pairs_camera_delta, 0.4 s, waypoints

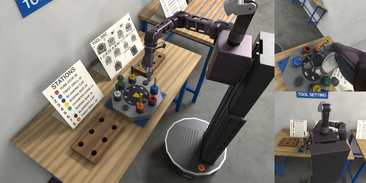R 73 -123 1331, 0 61 80, -21 78 -59, 40, tips 14 12 105, 21 66 105, 5 64 105, -8 35 48, -18 35 43. Base. Camera 1997, 1 -61 -79

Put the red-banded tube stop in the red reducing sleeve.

position x=+21 y=+93 z=-54 rotation rx=-0.2 ry=-5.8 rz=-7.0 grip=-15 thumb thumb_x=+2 thumb_y=+31 thumb_z=-8 index index_x=-2 index_y=-16 index_z=-3 middle middle_x=+0 middle_y=-15 middle_z=-4 ring ring_x=+0 ring_y=-1 ring_z=+1 little little_x=+0 little_y=+0 little_z=+0 | base forward=+0 left=+0 turn_left=+0.0
